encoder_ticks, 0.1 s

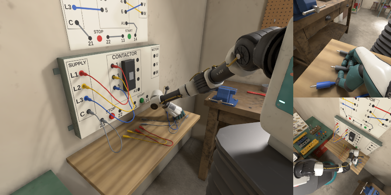R joints -15 56 60 53 -105 -153, 31 -676 -3, -35 -37 -86, -72 69 0, 5, tips 18 32 106, 18 60 108, 6 43 74, -10 40 66, -21 39 60. Torso joints 448. Base. Camera 386 203 549, -15 -90 -41, -99 17 -2
1882,2689,2726,2649,855,311,5,18,32,106,18,60,108,6,43,74,-10,40,66,-21,39,60,448,0,0,2048

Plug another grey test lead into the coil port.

1883,2688,2725,2647,855,310,2,17,33,106,19,55,108,7,44,74,-10,40,66,-21,39,60,448,0,0,2048
